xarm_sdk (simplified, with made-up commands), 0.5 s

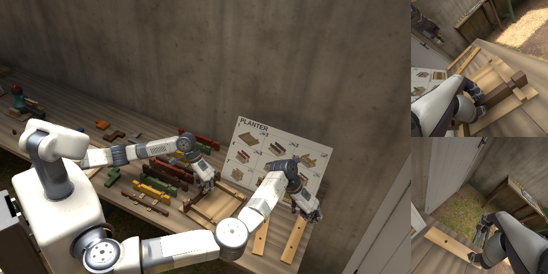R 747 -363 996, 0 1 -100, 41 -91 0, 54, tips 15 12 124, 24 81 125, 6 81 125, -10 40 66, -22 39 59. L 573 15 903, -1 -2 -100, -22 97 -2, 8, tips 15 -35 124, 23 -58 125, 6 -58 125, -11 -43 56, -22 -42 51. Base. Camera -14 -735 1994, 47 60 -64, 80 -60 2
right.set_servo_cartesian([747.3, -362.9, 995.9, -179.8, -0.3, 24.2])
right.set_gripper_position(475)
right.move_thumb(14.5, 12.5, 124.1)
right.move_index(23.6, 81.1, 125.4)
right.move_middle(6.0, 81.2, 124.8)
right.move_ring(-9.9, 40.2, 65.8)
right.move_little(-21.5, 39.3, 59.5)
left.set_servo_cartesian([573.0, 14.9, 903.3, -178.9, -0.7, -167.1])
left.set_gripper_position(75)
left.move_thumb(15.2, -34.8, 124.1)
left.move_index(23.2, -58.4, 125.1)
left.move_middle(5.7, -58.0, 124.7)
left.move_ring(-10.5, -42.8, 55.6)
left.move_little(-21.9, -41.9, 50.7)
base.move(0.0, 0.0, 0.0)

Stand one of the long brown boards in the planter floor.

right.set_servo_cartesian([747.7, -362.9, 995.7, -179.8, -0.3, 24.2])
right.set_gripper_position(478)
right.move_thumb(14.7, 12.2, 124.1)
right.move_index(23.6, 81.3, 125.5)
right.move_middle(6.0, 81.3, 124.9)
right.move_little(-21.0, 39.7, 58.8)
left.set_servo_cartesian([573.2, 14.3, 899.5, -178.7, -0.6, -167.1])
left.set_gripper_position(0)
left.move_thumb(15.1, -40.8, 122.2)
left.move_index(22.6, -54.7, 124.0)
left.move_middle(5.4, -55.3, 123.5)
left.move_ring(-10.8, -43.0, 55.2)
left.move_little(-21.4, -41.9, 50.7)
